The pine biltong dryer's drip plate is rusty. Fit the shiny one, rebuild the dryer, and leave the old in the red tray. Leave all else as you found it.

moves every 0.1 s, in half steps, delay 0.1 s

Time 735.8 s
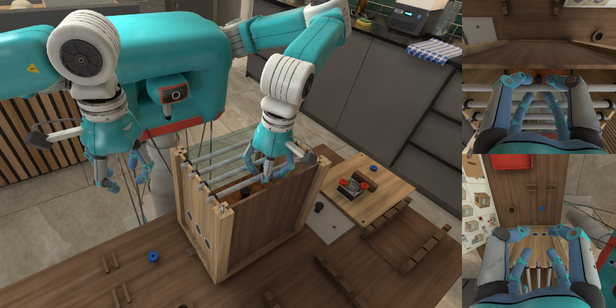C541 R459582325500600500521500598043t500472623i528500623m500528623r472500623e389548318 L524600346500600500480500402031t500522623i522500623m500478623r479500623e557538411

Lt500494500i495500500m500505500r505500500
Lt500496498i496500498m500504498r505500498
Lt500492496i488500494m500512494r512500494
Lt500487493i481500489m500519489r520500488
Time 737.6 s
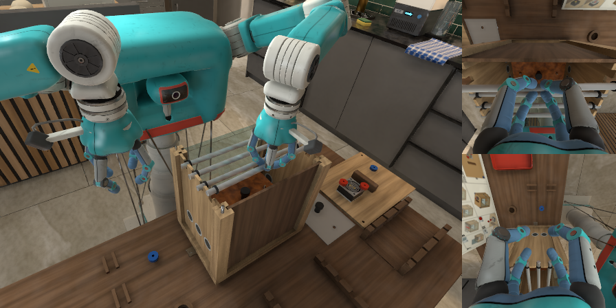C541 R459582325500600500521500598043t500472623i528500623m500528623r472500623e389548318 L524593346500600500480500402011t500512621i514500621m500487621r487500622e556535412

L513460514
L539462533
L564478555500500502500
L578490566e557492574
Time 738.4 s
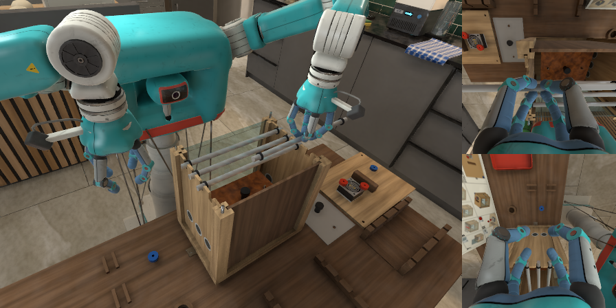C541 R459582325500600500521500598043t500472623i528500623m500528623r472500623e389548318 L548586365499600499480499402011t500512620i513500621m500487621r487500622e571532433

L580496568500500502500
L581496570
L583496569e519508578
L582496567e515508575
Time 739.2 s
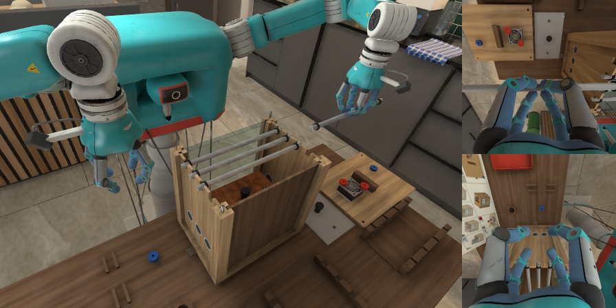C541 R459583325500600500521500598043t500472623i528500623m500528623r472500623e389548318 L585586395498600499480498402011t500512621i513500621m500487621r487500622e582537466

L580498568500500500500
L580504568
L578514566498500500500
L571534562
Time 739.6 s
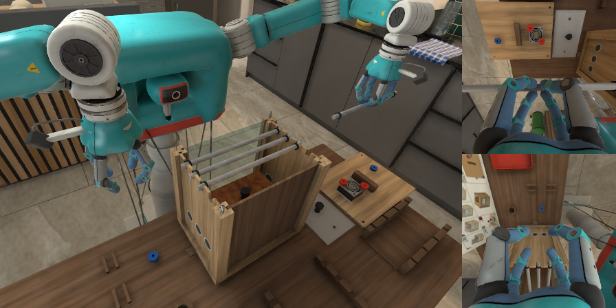C541 R459582325500600500521500598043t500472623i528500623m500528623r472500623e389548318 L603588409497600498480498402011t500512621i513500621m500487621r487500622e582541478

L563554553
L548574538
L532590526500498500500
L515600515
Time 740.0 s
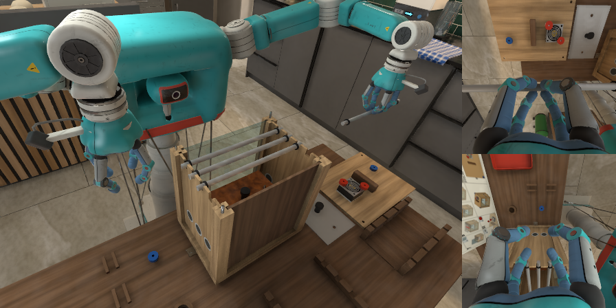C541 R459582325500600500521500598043t500472623i528500623m500528623r472500623e389548318 L616604419496600498480497402011t500512621i513500621m500487621r487500622e583546484

L505602505e507516493
L500602500
L498600498t500491496i480499488r521499486
L498602500i480499488r521499486
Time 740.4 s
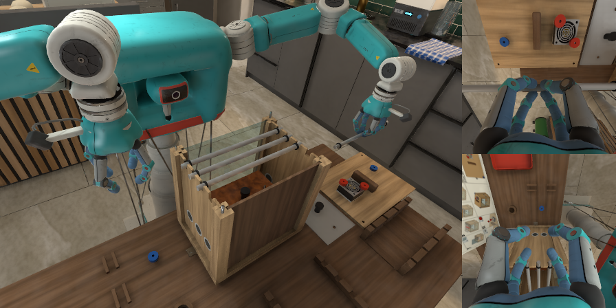C541 R459582325500600500521500598043t500472623i528500623m500528623r472500623e389548318 L617625420496600498480497402011t500512621i513500621m500487621r487500622e584549483

L500602502i480499487r521499485
L500602500t500491495i480499488r521499486
L498598500i480499488r521499486
L498584500i480499488r521499486e510532466
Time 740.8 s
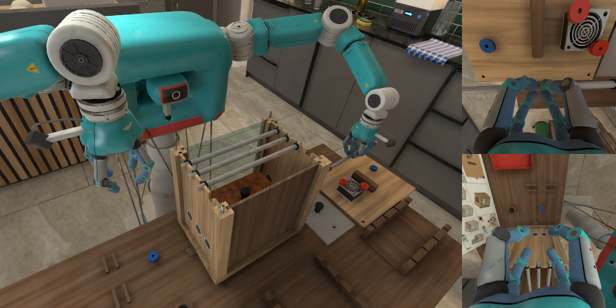C541 R459582325500600500521500598043t500472623i528500623m500528623r472500623e389548318 L617648420496600498480497402012t500512621i513500621m500487621r488500622e587557477

L498564500i480499488r521499486
L500544500i480499487r521499485
L500530502i480499487r521499485
L500512502i480499487r521499485
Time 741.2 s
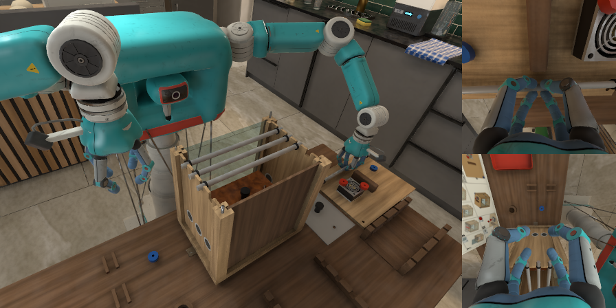C541 R459582325500600500521500598043t500472623i528500623m500528623r472500623e389548318 L617662420496600498480497402012t500512621i513500621m500487621r488500622e589564471

L498502500i480499487r521499485
Li480499488r521499486
Li480499488r521499486
Lt500493497i485499492m500514493r516499490
Lt500498499i495500498m500505498r506500497
Lt500501500i501500500m500499500r499500500
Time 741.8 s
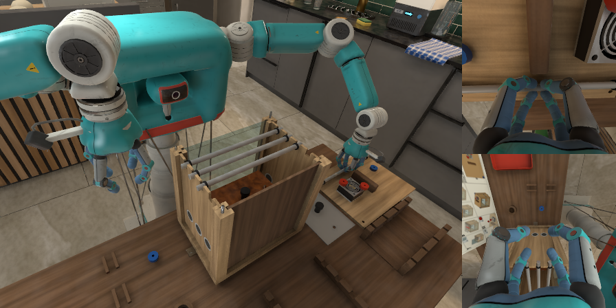C541 R459582325500600500521500598043t500472623i528500623m500528623r472500623e389548318 L617663420497600498480497402012t500512621i513500621m500487621r488500622e589564471

Lt500502500i502500500m500498500r498500500
Lt500503500i503500500m500496500r497500500
Lt500504500i504500500m500496500r496500500
L498500502t500504500i504500500m500496500r496500500
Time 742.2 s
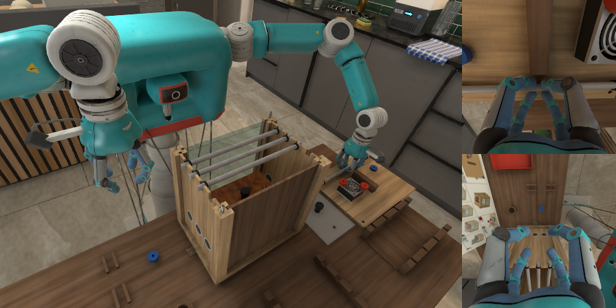C541 R459583325500600500521500598043t500472623i528500623m500528623r472500623e389548318 L617663420497600498480497402016t500515621i516500622m500485621r485500622e589564471

Lt500503500i503500500m500497500r496500500
Li501500500m500499500r498500500
hold
L498494502m500499500r499500500
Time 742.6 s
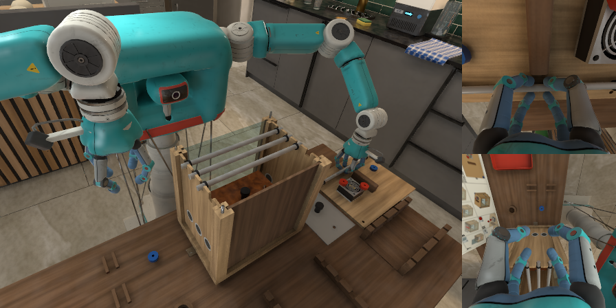C541 R459582325500600500521500598043t500472623i528500623m500528623r472500623e389548318 L617663420497600498480497402024t500519621i519500622m500481621r481500622e589565470

L498476502t500502501i502500501m500498501r497500501
L498454498
L488432492t500502501i502500501m500498501
L475418485t500502501i502500501m500498501
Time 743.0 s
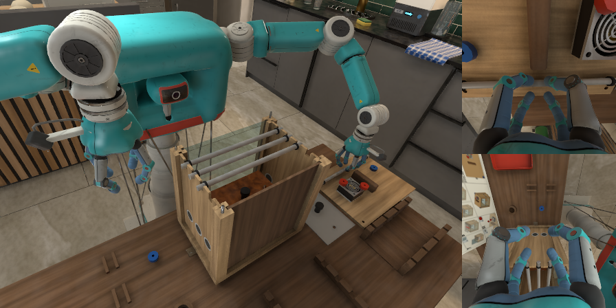C541 R459582325500600500521500598043t500472623i528500623m500528623r472500623e389548318 L616657420497600498480497402027t500520622i521500622m500480622r479500622e588560473

L463412477m500498501r499500501
L455408470502500498500
L453408468
L453408466
